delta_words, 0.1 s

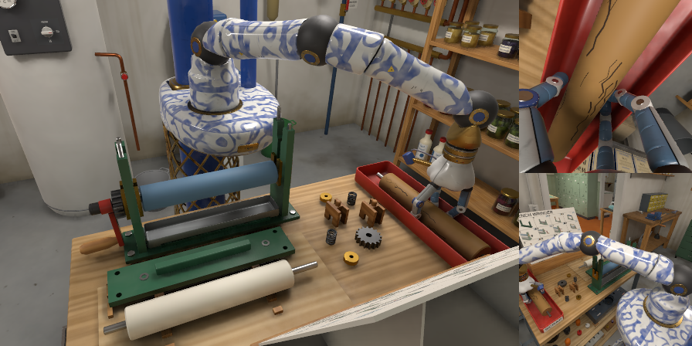R 413 501 612, 0 100 -2, 92 1 38, 41, tips 0 -66 145, 8 5 146, -8 5 146. Base. Camera 519, 1 54 84, 100 -2 0

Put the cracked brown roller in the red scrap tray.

R down 1 close 5t500510501i501501500m500500500
